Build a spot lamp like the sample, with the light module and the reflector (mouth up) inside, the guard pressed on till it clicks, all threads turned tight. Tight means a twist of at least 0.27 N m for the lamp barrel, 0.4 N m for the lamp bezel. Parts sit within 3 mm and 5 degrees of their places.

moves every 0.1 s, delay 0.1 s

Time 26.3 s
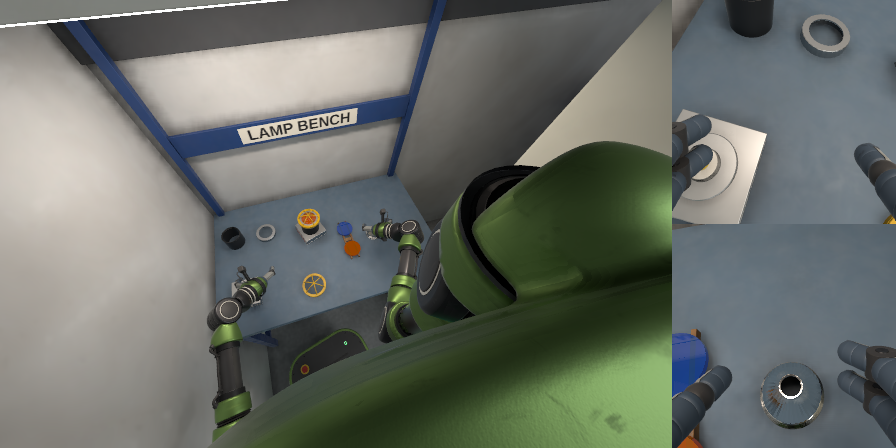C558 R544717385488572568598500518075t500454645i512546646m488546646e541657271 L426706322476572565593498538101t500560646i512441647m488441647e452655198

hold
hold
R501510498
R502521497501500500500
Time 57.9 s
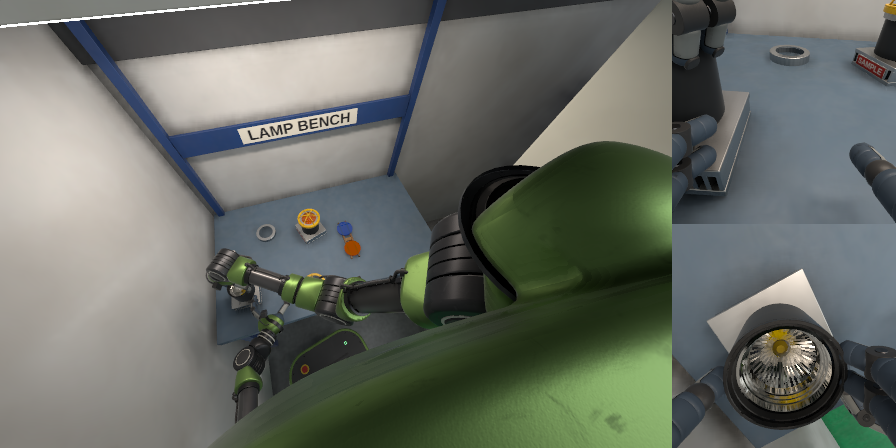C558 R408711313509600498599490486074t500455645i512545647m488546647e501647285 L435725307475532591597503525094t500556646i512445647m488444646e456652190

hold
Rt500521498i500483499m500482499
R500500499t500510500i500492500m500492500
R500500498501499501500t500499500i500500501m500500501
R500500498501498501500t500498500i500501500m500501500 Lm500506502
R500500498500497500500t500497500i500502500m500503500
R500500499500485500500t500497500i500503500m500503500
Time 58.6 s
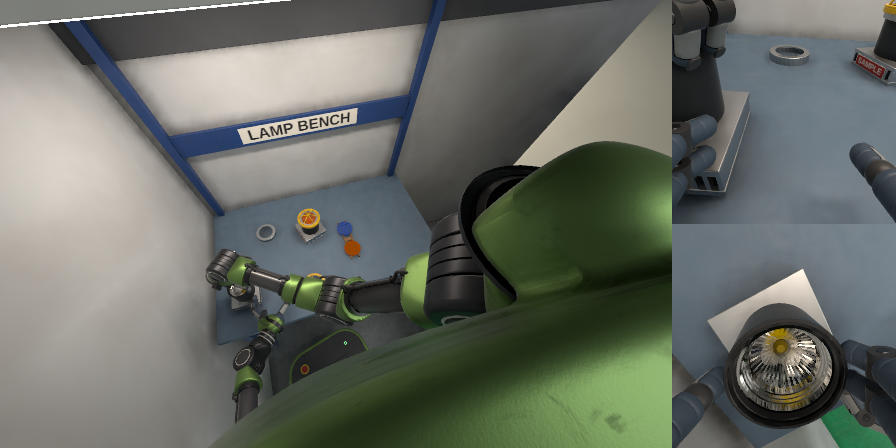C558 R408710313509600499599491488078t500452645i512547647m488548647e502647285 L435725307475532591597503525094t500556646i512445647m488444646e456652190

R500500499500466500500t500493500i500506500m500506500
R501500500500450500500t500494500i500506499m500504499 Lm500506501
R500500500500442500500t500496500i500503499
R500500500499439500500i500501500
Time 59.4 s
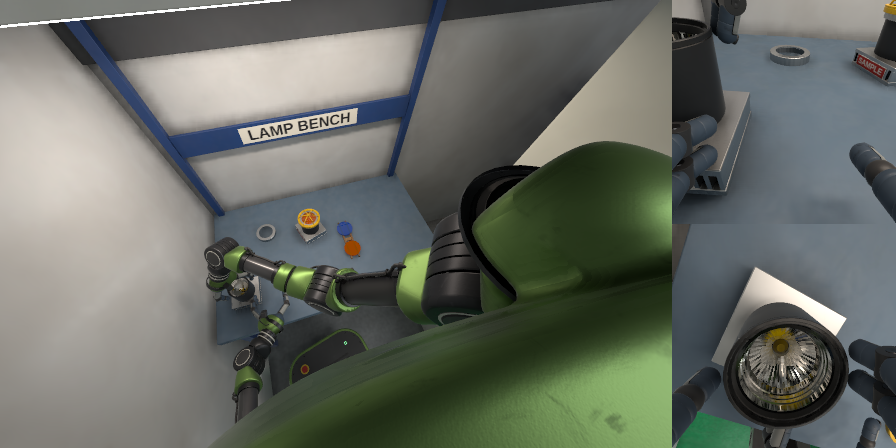C558 R408711313505600508552490585090t500446645i512553647m488553646e492640292 L435725307475532591597503526094t500556646i512445647m488445647e456652190

R501500500500439500500
R501500499499439500500 Lm500506500
R501499499499439500500
R501499499499439499500
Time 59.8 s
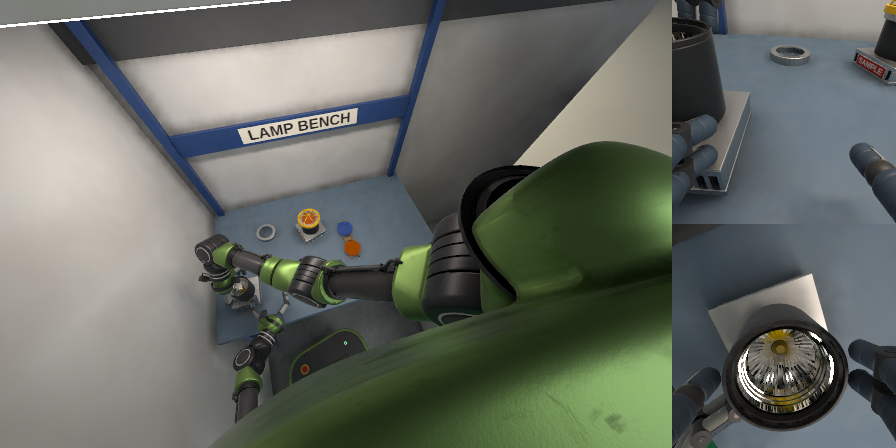C558 R408711313498600509481491598090t500446645i512553647m488553647e483632295 L435725307475532591597503526094t500556646i512445647m488445647e457652190

R502499499500439499500
R502499500500439499500 Lm500506501
R502499500500439500500
R502499500500451500500
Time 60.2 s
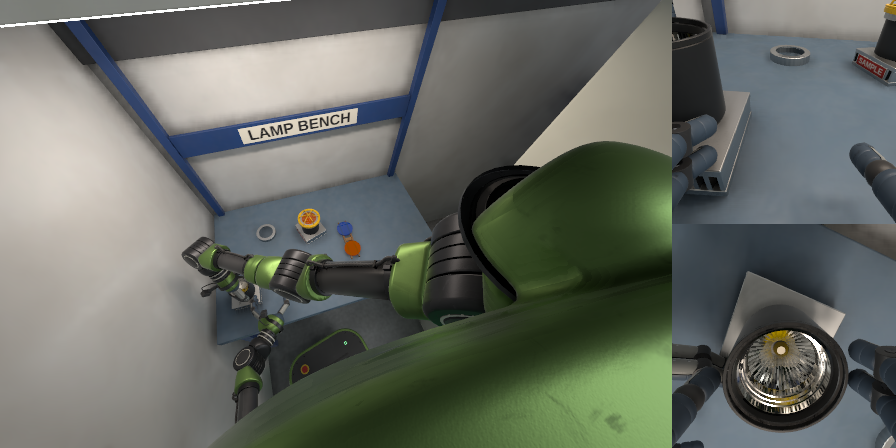C558 R408711312493600505420491560090t500446645i512553647m488553647e475626294 L435725307475532591597503526094t500556646i512445647m488445646e457652190

R502499500500471499500
hold
Lm500506502
hold
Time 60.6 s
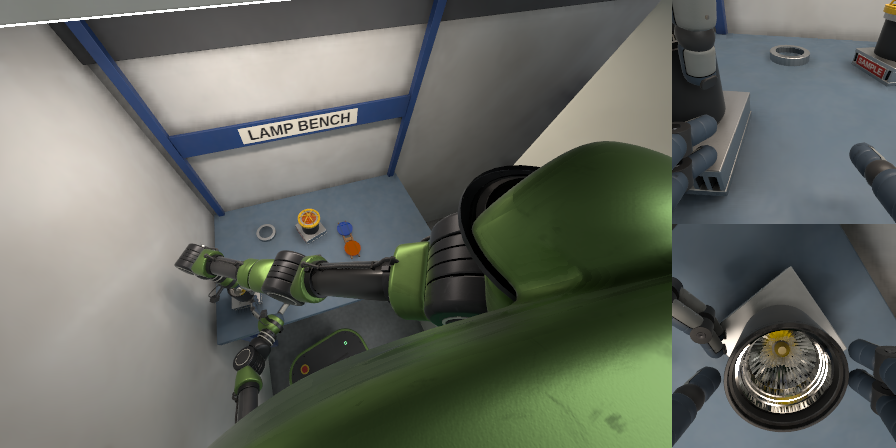C558 R409711313492600503405492529090t500446645i512553647m488553647e474624293 L435725307475532591597503525094t500556646i512445647m488445646e457652190

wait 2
Rt500506501i500496500m500496500
R502500501
Rt500506500i500496500m500496500
Rt500504500i500496500m500496500
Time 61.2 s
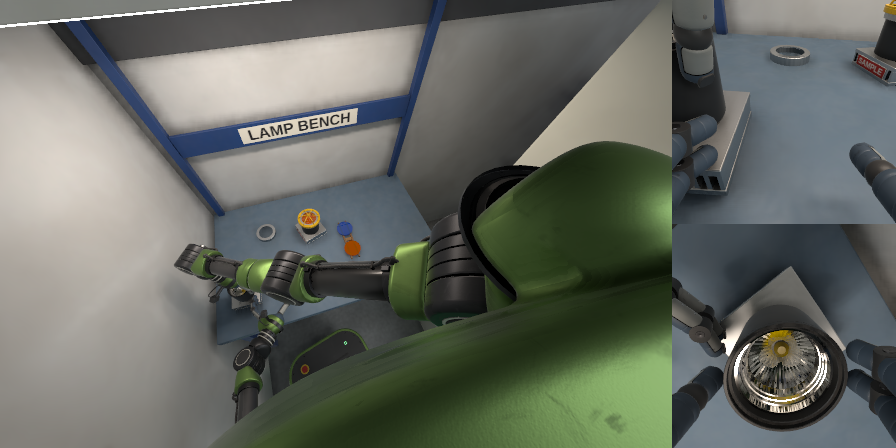C558 R409711313492600503405492529082t500451646i512550647m488550647e474625293 L435725307475532591597503526094t500556646i512445647m488445647e457652190

R501500501500501501500t500504500i500496500m500496500
R500500500500505501500t500505500i500495500m500501500
R500500500500522501500t500500499i500500499m500501500 Lm500506501
R500500500500541500500t500507500i500495500m500494500
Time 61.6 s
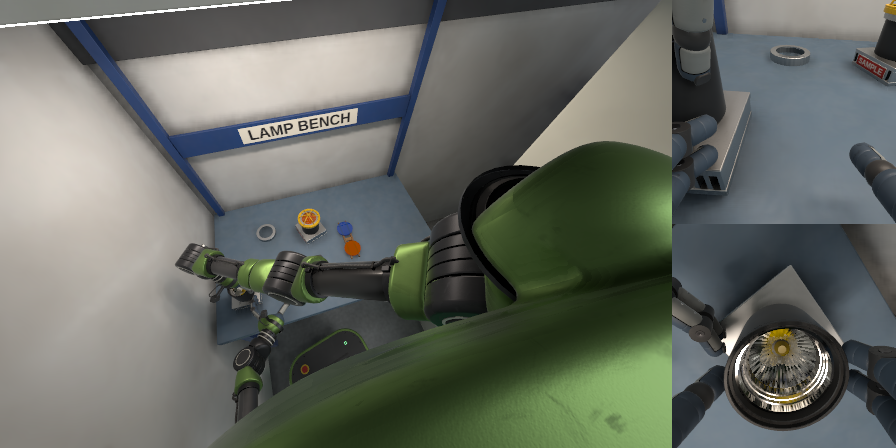C558 R409711313492600503406491533077t500454646i512547647m488549647e475626293 L435725307475532591597503526094t500556646i512445647m488445647e457652190

R500500500499555500500t500515499i500489500m500487500
R500500499499560500500t500522497i500484499m500483499
R500500500499561501500i500484499
R500500500499561500500t500522497i500482499m500483499 Lm500505500
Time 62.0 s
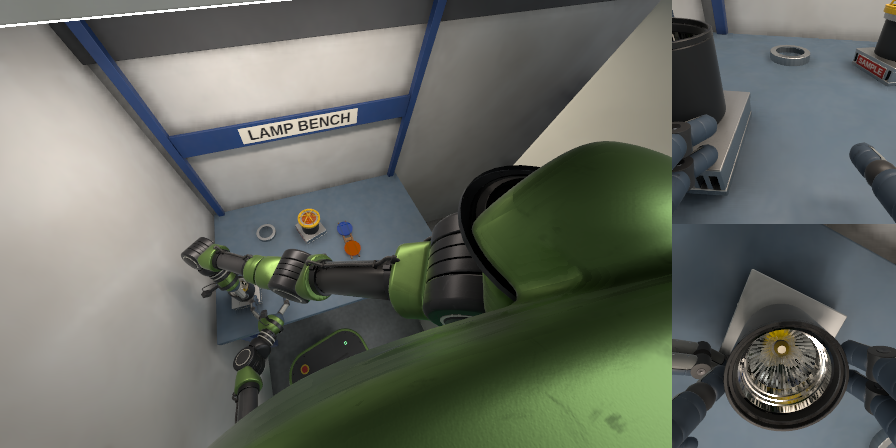C558 R408711313495600507443491582074t500456645i512547647m488547647e480630295 L435725307475532591597503526094t500556646i512445647m488445647e457652190

R500500500499562500500
R500500500499562500500
R500500500499562501500
R501500500499561501500
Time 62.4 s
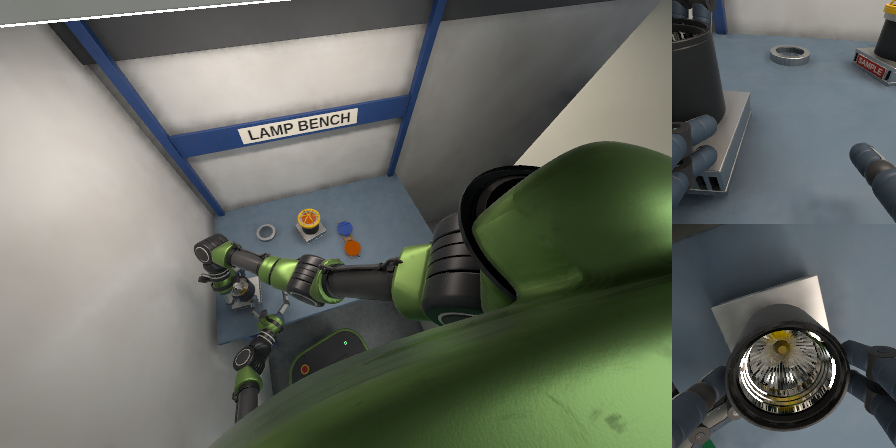C558 R408711312501600508513491599074t500456645i512547647m488547647e489638293 L435725307475532591597503525094t500556646i512445647m488445646e457652190

R501500500499561501500
R501500500500561500500
R501500500500562500500
R501500500500562501500 Lm500505502
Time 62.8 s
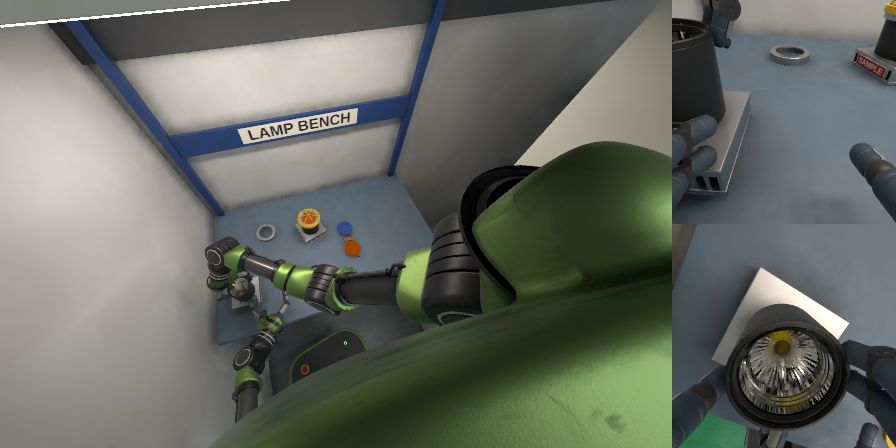C558 R408711313507600505576491564074t500456645i512547647m488547647e498644289 L435725307475532591597503526094t500556646i512445647m488445646e457652189

R502500500500562501500
R502499500500558501500
R501499499500541501500
hold
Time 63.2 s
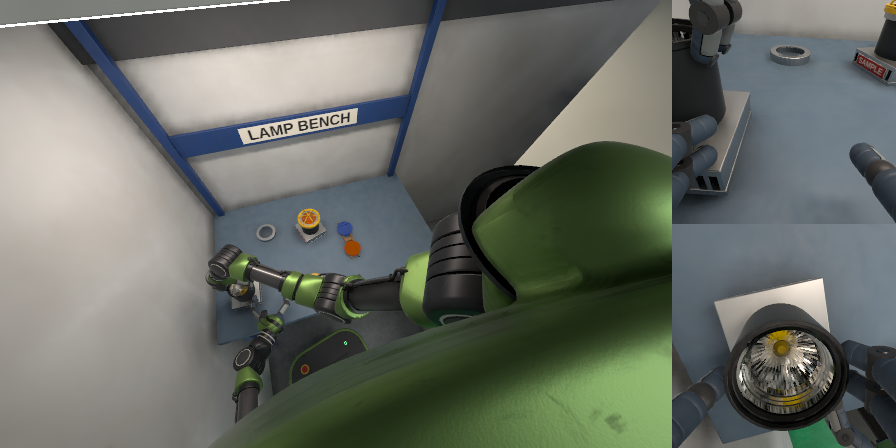C558 R408711313508600499600492498074t500455645i512546647m488547647e502647285 L435725307475532591597503526094t500556646i512445647m488445647e457652189

hold
Lm500506501
hold
R501500500500500500500
hold
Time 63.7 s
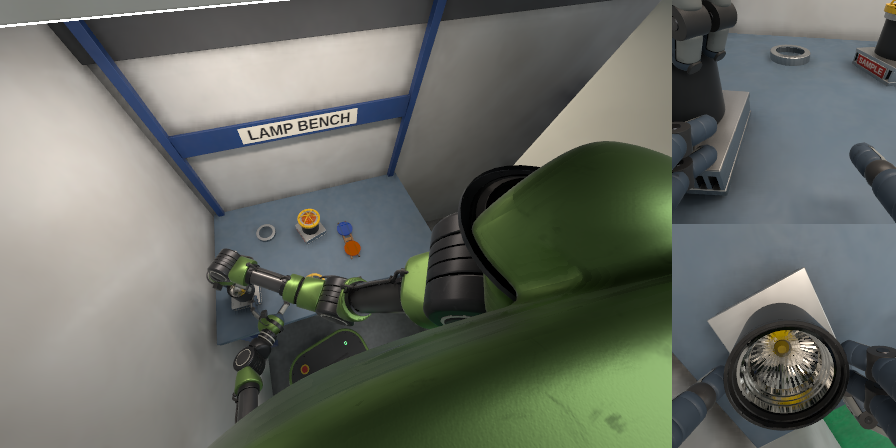C558 R408711313508600498599492487074t500456645i512546647m488547647e502647285 L435725307474532591597504526094t500556646i512445647m488445647e457652189

hold
R501499499
Rt500518498i500485499m500486499
Rt500508500i500494500m500494500
R501499498501499501500t500499500i500501500m500501500
R501499498501498501500t500498500i500502500m500502500
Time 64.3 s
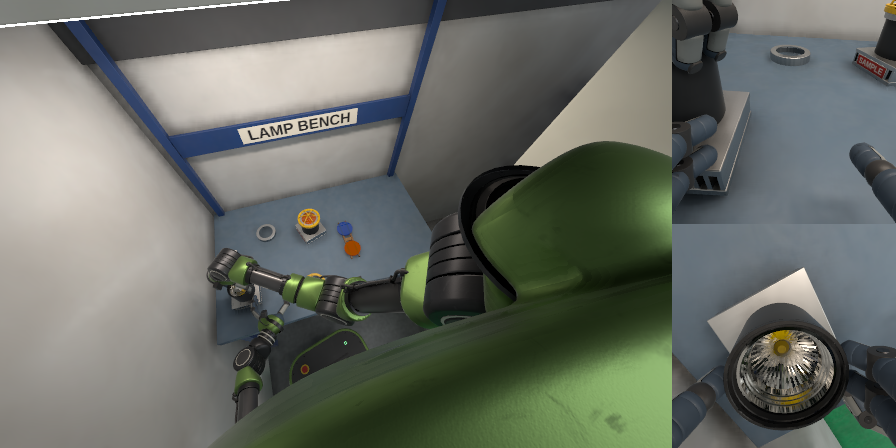C558 R408711313508600497599492487076t500454645i512547647m488548647e502647285 L435725307475532591597503526094t500556646i512445647m488445647e457652189

R501500498501496500500t500497500i500503500m500503500
R501500499501481499500t500497500i500504500m500504500
R501501499501462499500t500492500i500506500m500505500
R500500500501447500500t500494500i500503500m500502500
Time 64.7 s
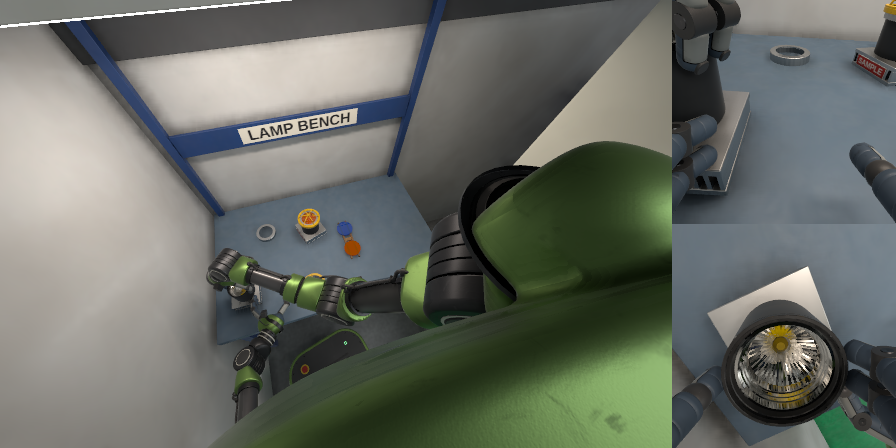C558 R408711313508600500599492506084t500450645i512551647m488551647e502647286 L435725307475532591597503525094t500556646i512445647m488445647e456652190

R500500500501441500500t500496500
R500499500501439500500
R500500500501439500500
R500500499500438500500
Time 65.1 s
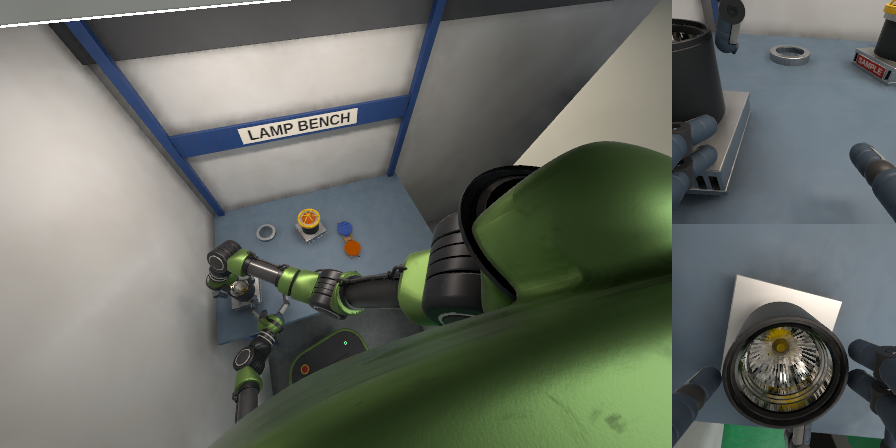C558 R408711313506600507571491570089t500446645i512553647m488552647e496643290 L435725307475532591597503526094t500556646i512445647m488445647e456652190

R500500499500438500500
R501499499500439500500
R502499500500439499500
R502499500500439499500
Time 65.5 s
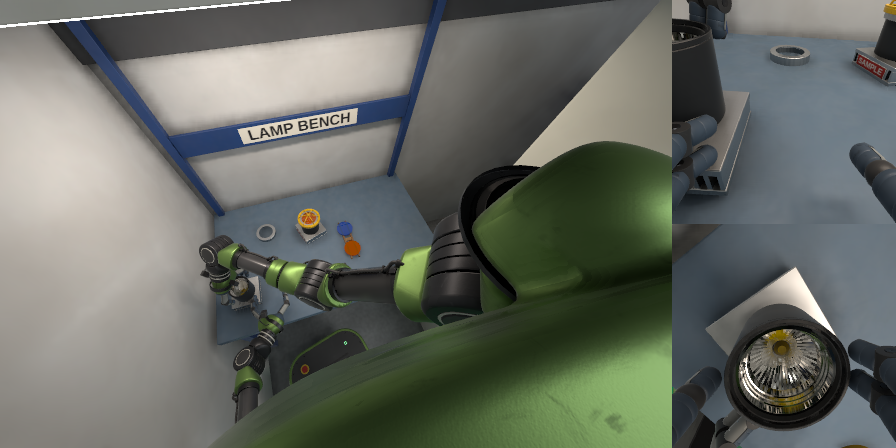C558 R408711312500600510505490599089t500446645i512553647m488552647e488637293 L435725307475532591597503526094t500556646i512445647m488445647e457652190

R502499500500439499500
R501499499500439499500
R502499500500439499500
R502499500500439499500
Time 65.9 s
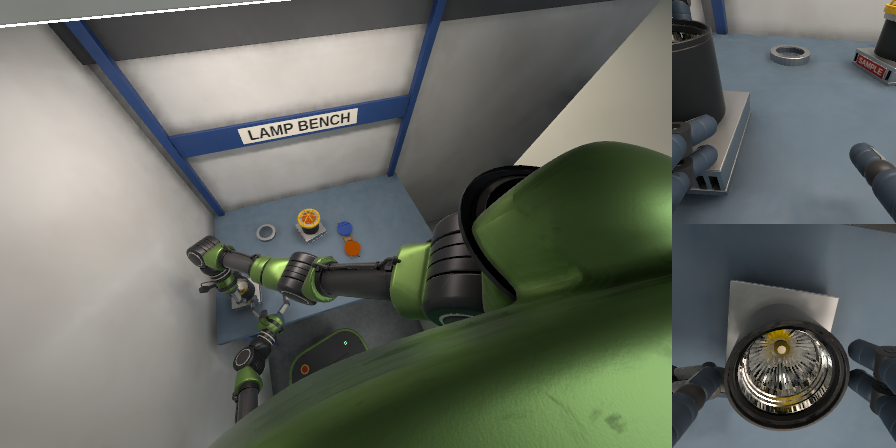C558 R408711312494599508437490577089t500446645i512553647m488552647e479629294 L435725307475532591597503526094t500556646i512445647m488445647e457652190

R502500500500440499500
R502500500500455499500
hold
R501499500500492500500
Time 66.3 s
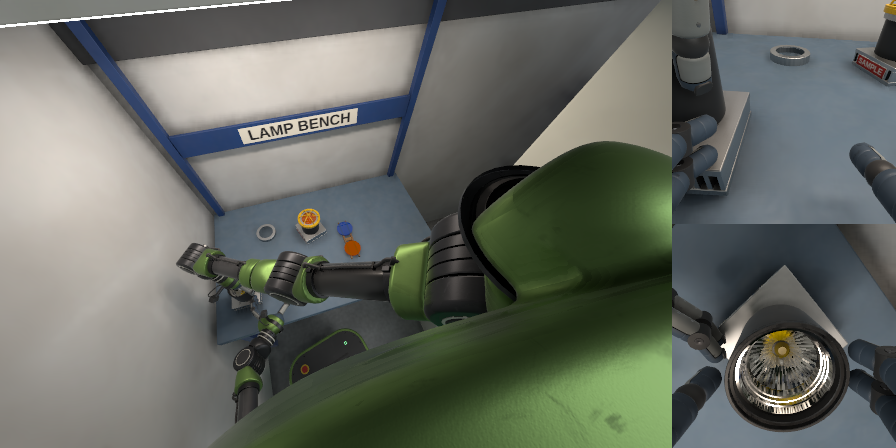C558 R409711312491600503405491531089t500446645i512553647m488552647e475626292 L435725307475532591597503526094t500556646i512445647m488445647e457652190

hold
hold
R500500501t500503500i500498500m500498500
R500500502t500505500i500495500m500496500
Rt500505500
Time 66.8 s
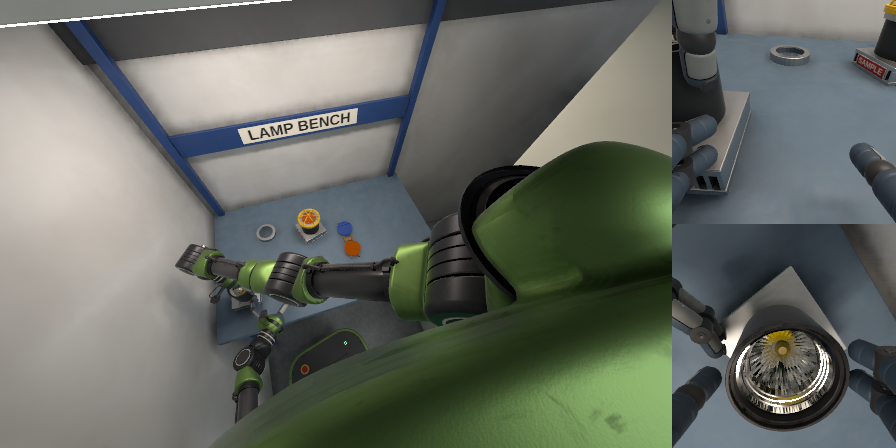C558 R409711312491600503405491529087t500447645i512552647m488551647e475626292 L435725307475532591597503526094t500556646i512445647m488445647e457652190

R501500502500501500500t500505500i500495500m500496500
Rt500505500i500495500m500496500
R501500501500505500500t500505500i500495500m500496500
R500500500500521500500t500501500i500499500m500501500
